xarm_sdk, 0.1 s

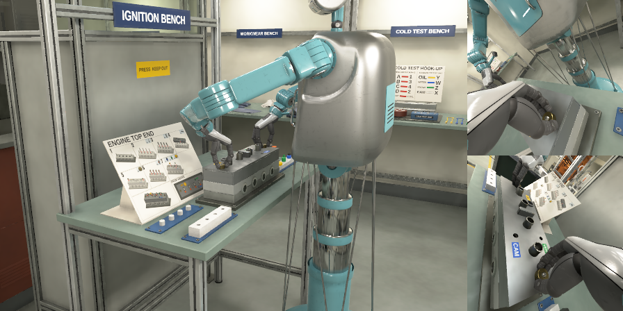R 371 -183 150, -1 0 -100, 74 67 -1, 19, tips 12 27 124, 24 58 124, 7 63 126. L 371 184 151, 0 0 -100, 48 88 0, 18, tips 18 -30 124, 23 -62 125, 6 -64 125. Base. Camera -382 1492 572, 46 -85 -25, -88 -47 0
right.set_servo_cartesian([371.0, -183.3, 150.5, -179.5, -0.1, 132.1])
right.set_gripper_position(164)
right.move_thumb(11.8, 27.1, 123.9)
right.move_index(23.7, 57.8, 124.4)
right.move_middle(6.5, 63.4, 126.1)
left.set_servo_cartesian([371.3, 183.8, 150.8, -179.9, -0.1, 151.2])
left.set_gripper_position(156)
left.move_thumb(18.0, -30.5, 124.2)
left.move_index(23.2, -62.3, 124.6)
left.move_middle(5.7, -63.9, 125.2)
base.move(0.0, 0.0, 0.0)

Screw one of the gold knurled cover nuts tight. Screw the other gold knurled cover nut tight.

right.set_servo_cartesian([373.9, -186.2, 150.5, -180.0, -0.1, 117.1])
right.set_gripper_position(18)
right.move_thumb(17.1, 36.0, 121.9)
right.move_index(22.7, 56.3, 123.6)
right.move_middle(5.7, 54.5, 121.9)
left.set_servo_cartesian([372.5, 183.5, 149.9, -179.9, -0.1, 125.2])
left.set_gripper_position(0)
left.move_thumb(13.6, -39.5, 122.0)
left.move_index(23.2, -59.3, 124.6)
left.move_middle(6.0, -59.8, 123.8)
